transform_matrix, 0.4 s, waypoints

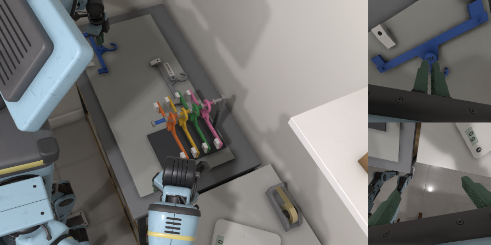R 376 -301 1081, 0 1 -100, 42 -91 -1, 110. L 427 539 853, 1 0 -100, 64 77 0, 7. Base. Camera 188 -583 2072, 28 43 -86, 90 -42 8
right matrix: 0.905 0.425 -0.003 0.376 0.425 -0.905 0.007 -0.301 0.000 -0.007 -1.000 1.081; gripper: 0.110
left matrix: -0.766 0.643 0.005 0.427 0.643 0.766 -0.005 0.539 -0.007 0.000 -1.000 0.853; gripper: 0.007
base: 0.000 0.000 0.000

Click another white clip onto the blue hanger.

right matrix: 0.905 0.425 -0.004 0.376 0.425 -0.905 0.007 -0.301 0.000 -0.008 -1.000 1.080
left matrix: -0.203 0.979 0.004 0.402 0.979 0.203 0.001 0.521 0.001 0.004 -1.000 0.858; gripper: 0.040
